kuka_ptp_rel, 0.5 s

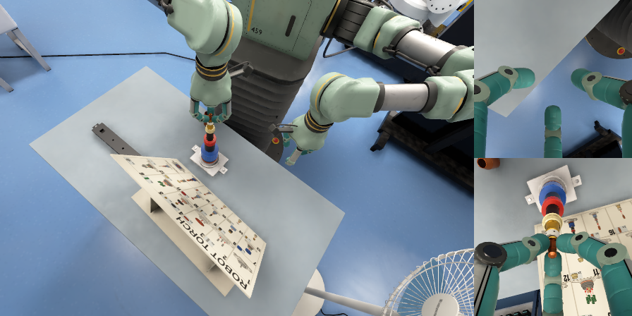R joints 116 19 -101 102 -97 99 -155, 444 -37 275, 0 0 -100, 91 41 0, 8, tips 0 -13 146, 11 6 146, -10 6 146. L joints 118 45 -115 125 -103 90 -76, 396 203 199, -1 0 -100, -56 -83 1, 41, tips 0 28 146, 25 -14 146, -25 -14 146. Torso joints 320. Base. Camera 746 103 744, -43 -6 -90, -39 91 12

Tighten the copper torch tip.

R: PTP_REL {A1 0.00, A2 -0.12, A3 -0.01, A4 -0.19, A5 0.03, A6 0.03, A7 -0.10}
R: GRIP(0.0)
R: SET_thumb({thumb_x 0.0, thumb_y 9.1, thumb_z -4.4})
R: SET_index({index_x -10.5, index_y -6.8, index_z -6.2})
R: SET_middle({middle_x 11.6, middle_y -5.8, middle_z -7.1})
L: GRIP(41.3)
